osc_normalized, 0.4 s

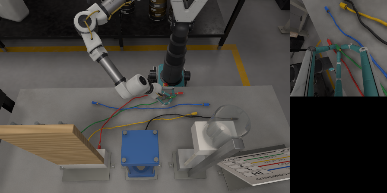R 436 -64 799, -23 63 -74, 25 -70 -67, 20, tips 0 -17 200, 14 8 199, -14 8 200. Base. Camera 980 -196 1738, -50 -2 -87, -4 100 0

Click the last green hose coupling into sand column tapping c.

[-0.016, -0.009, -0.024, 0.000, 0.000, 0.000, 0.78, 0.000, 0.000, 0.000, 0.000, 0.000, 0.000, 0.000, 0.000, 0.000, 0.000, 0.000, 0.000]
